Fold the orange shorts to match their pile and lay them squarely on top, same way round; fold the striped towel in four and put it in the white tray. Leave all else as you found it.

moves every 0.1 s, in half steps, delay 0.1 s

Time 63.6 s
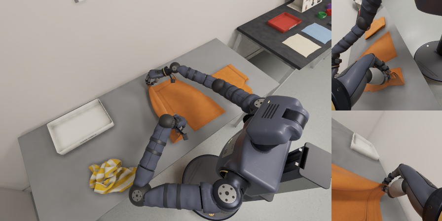C559 R469730442454589494412453489001t515536624i521551626m509553627r487547622l472549609e585709421 L518715345494600493430491429000t514460625i520446625m503446625r488452622l472450609e474688263

R484500486500498500500 L495498491 B500500495
R487500488500496500500 L495500491500498500500 B500500497
R491498491 L496500493500498500500
R493498490 L497500495
R495500494 L498498496500498500500
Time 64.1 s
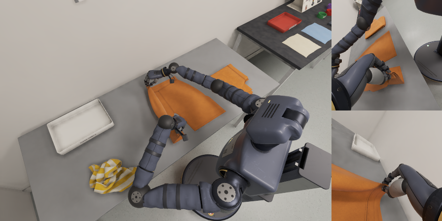C559 R468730440454589493412453488001t515536624i521551626m509553627r487547622l472549609e583708419 L517715344494600493431491428000t514460625i520446625m503446625r488452622l472450609e473688262

R496500496
hold
hold
hold
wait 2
R504494504499500503500 L508488507
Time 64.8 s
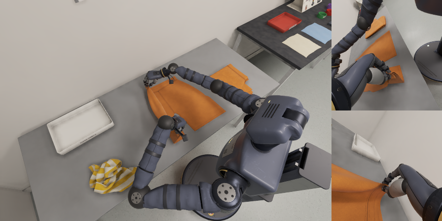C559 R467730440454588493412453488001t515536624i521551626m509553627r487547622l472549609e582708419 L517715344494600493432491428000t514460625i520446625m503446625r488452622l472450609e473688262

R511488508499500507500 L516476514
R514484511499500507500 L522470518500502500500
R515482512499500507500 L525468519
R516482514498500510500 L526468520500502500500
R516484514498500510500 L527468522
